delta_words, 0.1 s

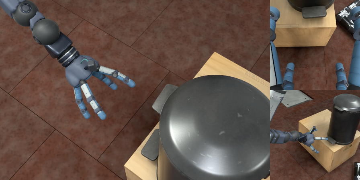R -110 914 472, 61 61 -50, -78 56 -28, 150, tips 0 -86 147, 86 0 147, 0 86 147, -86 0 147. Camera 1348, -3 88 48, 100 4 0

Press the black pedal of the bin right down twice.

done
